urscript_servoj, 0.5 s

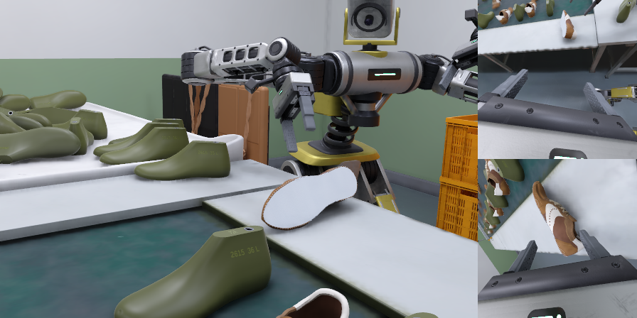R joints 83 109 -71 133 -105 67 -54, 365 -434 143, 61 -14 -78, -78 7 -62, 84. L joints 69 31 -33 127 -93 88 -11, 365 21 256, 27 -73 -62, -93 -5 -35, 110. Torso joints 273. Camera 1223 -983 324, -88 42 -22, 43 90 1
servoj([1.4458, 1.9045, -1.2354, 2.3288, -1.8266, 1.1715, -0.9462]) # right
rq_move(60) # right
servoj([1.2071, 0.5437, -0.5695, 2.2192, -1.6303, 1.5365, -0.1949]) # left
rq_move(0) # left
set_torso([0.273])

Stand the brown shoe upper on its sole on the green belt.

servoj([1.3470, 1.8407, -1.3177, 2.3735, -2.1556, 1.1114, -0.9432]) # right
